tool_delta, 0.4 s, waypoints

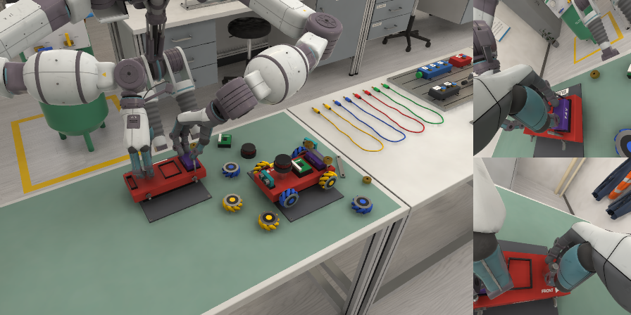R -258 689 781, 2 100 -4, 4 -4 -100, 16, tips 20 39 153, 34 75 154, 9 76 154. L -146 679 840, -25 95 -17, 83 13 -55, 14, tips 21 -41 153, 34 -75 154, 9 -75 155. Base. Camera 780, -1 64 77, 100 1 0

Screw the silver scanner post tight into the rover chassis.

R502502500499498511485t504515496i499495498m499495497 L503502512502501499509t506509502i500500500m500500500 B500500500
